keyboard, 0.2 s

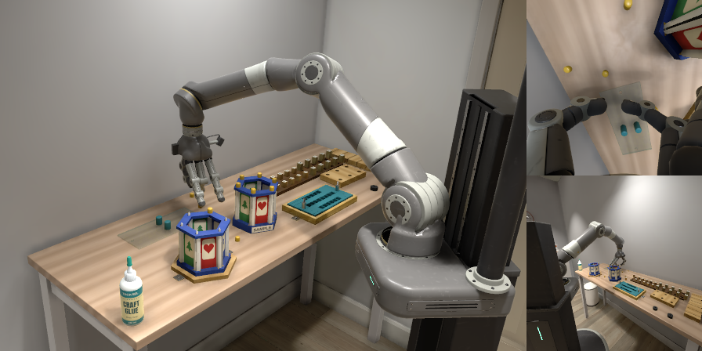R -179 708 1488, 2 100 -2, 50 -3 -86, 21, tips 0 -23 158, 30 125 157, 0 21 160, -30 125 157. Base. Camera 788, 2 40 91, 100 -4 0

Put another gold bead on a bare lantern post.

> d10 f32 w21
